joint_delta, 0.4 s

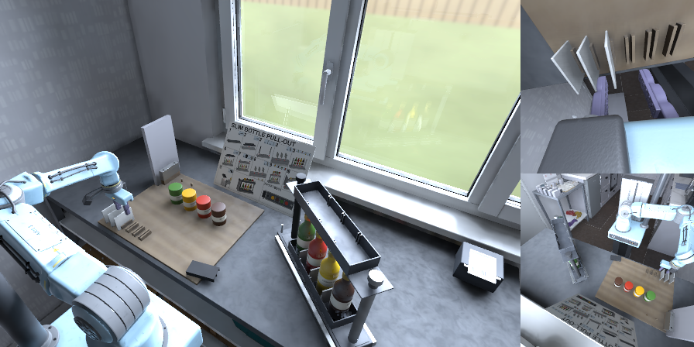R joints -96 80 -77 94 53 91 -23, 367 463 102, 0 0 -100, 1 -100 0, 41. Torso joints 588. Base. Camera -81 -438 886, 69 43 -58, 54 -84 1

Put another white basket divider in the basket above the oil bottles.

R502507505499511494501473 B500500500
